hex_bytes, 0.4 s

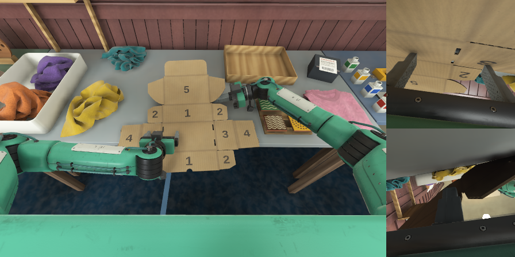R 92 537 541, -96 29 -2, 2 0 -100, 0. L -118 562 379, 1 55 83, -100 1 1, 100. Base. Head 0 54. Camera 1342, 0 81 59, 100 0 0

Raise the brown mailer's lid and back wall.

66DB357D466C784785FFF8337F2824800800800174800800800800800
